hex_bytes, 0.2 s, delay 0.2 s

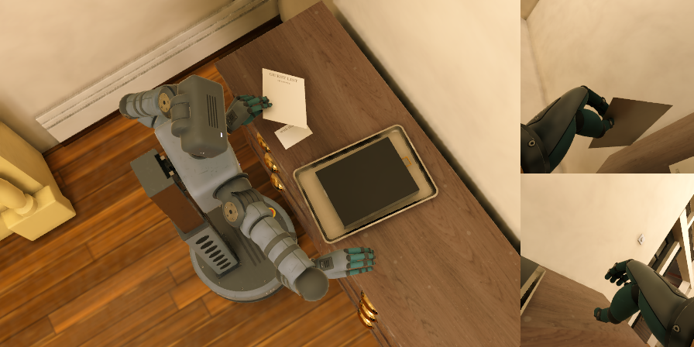R 73 1825 370, 78 62 12, 61 -79 10, 62, tips 14 9 124, 21 85 125, 4 86 126, -12 86 121, -27 87 110. L -196 1812 859, 79 36 50, -31 93 -18, 0, tips 15 -41 123, 24 -52 125, 7 -53 125, -10 -43 56, -22 -42 51. Camera 1963, -11 94 33, 99 12 0

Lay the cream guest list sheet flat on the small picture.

8008008008008008005A98008008008008008008008008008008008008008008009EE79F8FA7F596A8A8FFF800800800800800800800800800800800800800800800
